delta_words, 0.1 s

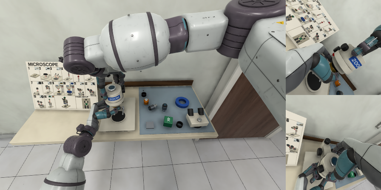R -146 379 451, 0 100 2, 49 -1 87, 81, tips 20 5 154, 34 106 155, 9 106 155. L -151 488 449, 83 5 56, 56 1 -83, 25, tips 22 -26 153, 22 -87 154, 9 -56 79. Base. Head -3 43. Camera 1354, 0 68 73, 100 0 0

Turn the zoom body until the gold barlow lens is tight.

R left 1 up 1 near 2 tipaway 0 close 15t502515500i499492500m499490499 L right 0 tipaway 0 close 15t502482496i502520495m500501501 B500500500
